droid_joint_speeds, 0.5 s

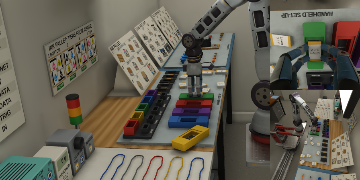R joints 24 2 131 0 48 -114, 646 -147 857, 0 0 -100, 1 100 0, 32, tips 18 -24 146, 18 23 147, -18 24 146, -18 -24 147. Torso joints 229. Base. Camera 406 1586 1506, 28 -90 -33, -96 -26 -11

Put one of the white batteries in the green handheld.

[0.00, 0.01, 0.01, 0.00, -0.01, 0.00, 0.87, 0.000, 0.000, 0.000, 0.000, 0.000, 0.000, 0.000, 0.000, 0.000, 0.000, 0.000, 0.000, 0.000, 0.000, 0.000, 0.000]
